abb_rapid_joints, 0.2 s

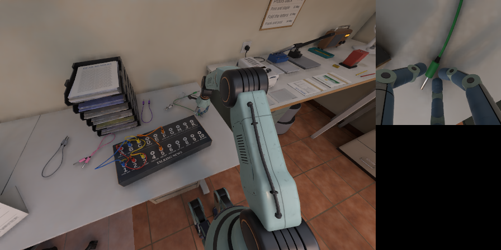R joints 12 43 73 11 46 45, 610 -107 754, 14 7 -99, 44 -90 0, 18, tips 0 -29 146, 8 4 147, -13 5 149. Torso joints 150. Base. Camera 54 184 1393, 58 -21 -79, -34 -94 0
MoveAbsJ [11.8,43.4,73.0,11.3,45.9,44.8], vmax, fine, tool0;
g_MoveTo 18.1;
Set_thumb [0.0,-28.9,146.0];
Set_index [7.8,4.1,147.0];
Set_middle [-12.6,5.0,149.1];
Set_torso [150.0];
Set_base [0.0,0.0,0.0];

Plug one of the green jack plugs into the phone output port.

MoveAbsJ [11.6,42.7,71.7,9.6,48.8,46.4], vmax, fine, tool0;
g_MoveTo 16.0;
Set_thumb [0.0,-29.0,145.9];
Set_index [6.5,3.6,147.2];
Set_middle [-8.4,4.5,147.5];
Set_base [0.0,0.1,0.0];
